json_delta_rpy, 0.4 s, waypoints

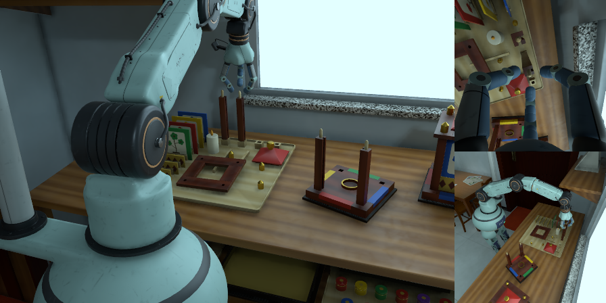R 718 69 215, 15 10 -98, 70 -72 3, 35, tips 0 -26 146, 22 13 146, -22 13 146. Base. Camera -539 -408 660, 82 35 -45, 36 -93 -6

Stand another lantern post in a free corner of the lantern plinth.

{"arm": {"position": {"x": -0.1, "y": 1.1, "z": -108.3}, "thumb": {"thumb_x": 0.0, "thumb_y": -0.4, "thumb_z": 0.1}, "index": {"index_x": -0.7, "index_y": -0.5, "index_z": 0.2}, "middle": {"middle_x": -0.1, "middle_y": 0.1, "middle_z": 0.0}}, "base": {"forward": 0.0, "left": -0.1, "turn_left": 0.0}}
